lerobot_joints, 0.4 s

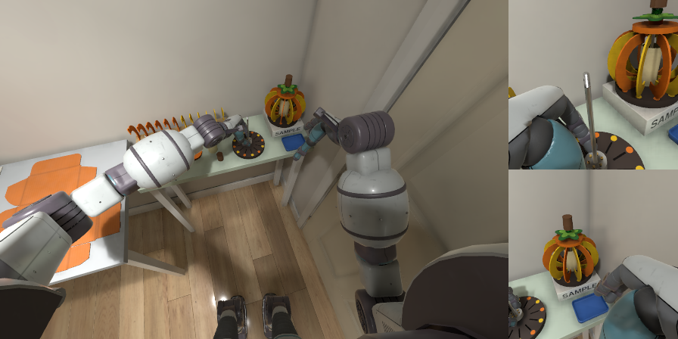R joints 10 13 1 133 15 -93 49, 537 -196 211, 12 46 -88, 88 -46 -12, 119, tips 21 -14 152, 30 130 154, 6 130 155. L joints 48 33 -63 95 28 -46 68, 687 -10 52, 0 -45 -89, -100 3 -1, 12, tips 22 -36 153, 23 -82 155, 9 -54 84. Torso joints 554. Base. Camera 115 -4 758, 51 -3 -86, -6 -100 0
{"right_j1.pos": 10.2, "right_j2.pos": 12.9, "right_j3.pos": 0.5, "right_j4.pos": 133.3, "right_j5.pos": 15.3, "right_j6.pos": -92.8, "right_j7.pos": 49.2, "right_grip.pos": 100, "right_thumb_x.pos": 21.3, "right_thumb_y.pos": -13.6, "right_thumb_z.pos": 151.9, "right_index_x.pos": 29.9, "right_index_y.pos": 129.6, "right_index_z.pos": 153.6, "right_middle_x.pos": 5.7, "right_middle_y.pos": 130.2, "right_middle_z.pos": 154.5, "left_j1.pos": 47.5, "left_j2.pos": 33.0, "left_j3.pos": -62.6, "left_j4.pos": 95.3, "left_j5.pos": 27.7, "left_j6.pos": -45.9, "left_j7.pos": 68.0, "left_grip.pos": 10, "left_thumb_x.pos": 22.4, "left_thumb_y.pos": -35.5, "left_thumb_z.pos": 153.5, "left_index_x.pos": 23.3, "left_index_y.pos": -82.1, "left_index_z.pos": 154.8, "left_middle_x.pos": 8.7, "left_middle_y.pos": -54.2, "left_middle_z.pos": 84.2, "t1.pos": 554.0, "forward.pos": 0.0, "left.pos": 0.0, "turn_left.pos": 0.0}

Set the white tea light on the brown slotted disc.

{"right_j1.pos": 10.2, "right_j2.pos": 12.9, "right_j3.pos": 0.6, "right_j4.pos": 133.3, "right_j5.pos": 15.3, "right_j6.pos": -92.8, "right_j7.pos": 49.2, "right_grip.pos": 100, "right_thumb_x.pos": 21.2, "right_thumb_y.pos": -13.5, "right_thumb_z.pos": 151.9, "right_index_x.pos": 30.0, "right_index_y.pos": 129.5, "right_index_z.pos": 153.6, "right_middle_x.pos": 5.7, "right_middle_y.pos": 130.2, "right_middle_z.pos": 154.5, "left_j1.pos": 46.8, "left_j2.pos": 32.5, "left_j3.pos": -62.6, "left_j4.pos": 94.1, "left_j5.pos": 26.9, "left_j6.pos": -44.9, "left_j7.pos": 67.9, "left_grip.pos": 0, "left_thumb_x.pos": 23.1, "left_thumb_y.pos": -40.6, "left_thumb_z.pos": 152.4, "left_index_x.pos": 23.9, "left_index_y.pos": -77.1, "left_index_z.pos": 153.7, "left_middle_x.pos": 8.7, "left_middle_y.pos": -54.2, "left_middle_z.pos": 84.1, "t1.pos": 554.0, "forward.pos": 0.1, "left.pos": 0.1, "turn_left.pos": 0.0}
